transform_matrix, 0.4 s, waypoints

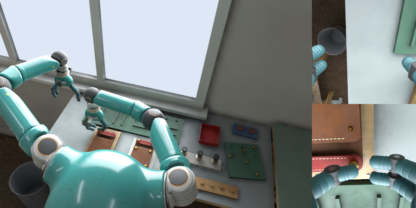R 432 217 43, 0 0 -100, -1 100 0, 13, tips 0 -16 130, 12 15 130, -12 14 130. L 527 405 130, 0 1 -100, -1 -100 -1, 106, tips 0 62 145, 12 -61 147, -12 -61 147. Base. Camera -392 -209 1158, 69 12 -71, 23 -97 7
right matrix: -1.000 -0.007 -0.004 0.432 -0.007 1.000 -0.004 0.217 0.004 -0.004 -1.000 0.043; gripper: 0.013; thumb: 0.000 -0.016 0.130; index: 0.012 0.015 0.130; middle: -0.012 0.014 0.130
left matrix: 1.000 -0.010 0.004 0.527 -0.010 -1.000 0.011 0.405 0.004 -0.011 -1.000 0.130; gripper: 0.106; thumb: 0.000 0.062 0.145; index: 0.012 -0.061 0.147; middle: -0.012 -0.061 0.147
base: 0.000 0.000 0.000

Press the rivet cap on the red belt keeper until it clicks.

right matrix: -1.000 -0.007 -0.004 0.432 -0.007 1.000 -0.005 0.216 0.004 -0.005 -1.000 0.037; middle: -0.012 0.014 0.131
left matrix: 1.000 -0.009 0.004 0.527 -0.010 -1.000 0.011 0.405 0.004 -0.011 -1.000 0.130
